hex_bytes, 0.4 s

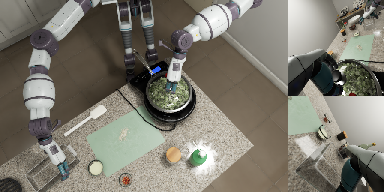R -463 1269 193, -32 89 -32, 69 -1 -73, 119, tips 22 -28 143, 30 144 144, 6 145 145. L 139 1125 591, 1 100 -2, 12 1 99, 60, tips 21 -18 153, 33 -98 154, 9 -98 155. Base. Camera 2250, 0 91 42, 100 0 0

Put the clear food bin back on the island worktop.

71F80764C80080080000080080080080080080080080080080C81F64C8008008007DA800800800800800800800800800800800800
